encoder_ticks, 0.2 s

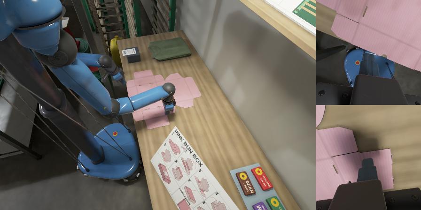R joints -4 6 85 0 -91 13, 476 -192 64, 0 0 -100, -17 -99 0, 0. L joints -38 -31 126 -13 -80 43, 289 119 123, 34 2 -94, 8 -100 0, 0. Torso joints 830. Base. Camera 196 -731 970, 22 55 -81, 92 -39 -1
2008,2120,3017,2048,1008,2198,0,1621,1696,3477,1897,1141,2533,0,830,0,0,2048

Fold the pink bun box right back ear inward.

2006,2116,3024,2048,1006,2200,0,1619,1692,3480,1895,1144,2536,0,830,22,-6,2056
